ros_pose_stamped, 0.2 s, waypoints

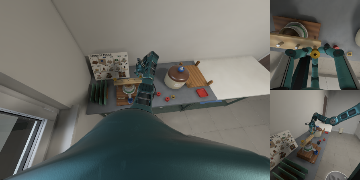R 607 -121 254, 0 0 -100, -36 -93 0, 24, tips 0 -19 151, 17 10 151, -19 11 153. Base. Camera 96 -8 913, 49 -6 -87, -11 -99 0
pose: {position: {x: 0.6074, y: -0.1211, z: 0.2540}, orientation: {x: 0.983, y: -0.184, z: -0.001, w: 0.001}}
gripper: {position: 0.0244}
thumb: {thumb_x: 0.0000, thumb_y: -0.0191, thumb_z: 0.1514}
index: {index_x: 0.0171, index_y: 0.0099, index_z: 0.1515}
middle: {middle_x: -0.0195, middle_y: 0.0113, middle_z: 0.1528}
base: {forward: 0.0000, left: 0.0000, turn_left: 0.000}

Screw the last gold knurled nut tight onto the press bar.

pose: {position: {x: 0.6074, y: -0.1203, z: 0.2546}, orientation: {x: 0.905, y: -0.425, z: -0.002, w: 0.001}}
gripper: {position: 0.0096}
thumb: {thumb_x: 0.0000, thumb_y: -0.0098, thumb_z: 0.1474}
index: {index_x: 0.0056, index_y: 0.0034, index_z: 0.1454}
middle: {middle_x: -0.0039, middle_y: 0.0022, middle_z: 0.1448}
base: {forward: 0.0000, left: 0.0000, turn_left: 0.001}
